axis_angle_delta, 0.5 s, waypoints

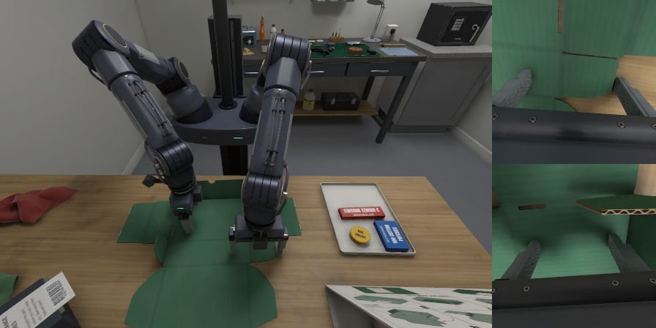R 522 -59 875, 0 0 -100, -100 -8 0, 89. L 623 138 874, 0 -4 -100, -7 100 -4, 110. Base. Camera 916 135 1422, -76 -5 -65, -4 100 -2

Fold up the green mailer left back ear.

right position: 0.1 0.0 -1.2; rotation: 0.47 -0.59 -0.66 0.3; gripper: 9.0
left position: 0.2 -1.4 2.1; rotation: -1.00 0.00 -0.08 0.5
base: 0.0 0.0 0.0
